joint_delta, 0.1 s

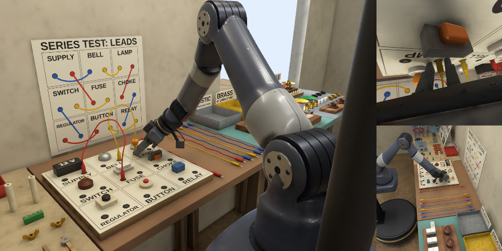R joints 17 55 81 72 39 -115, 654 -46 41, 55 45 -70, -64 77 -1, 24. Torso joints 476. Base. Camera -123 463 467, 67 -65 -34, -70 -72 0

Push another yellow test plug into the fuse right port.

R503491505494504505500 B500500500
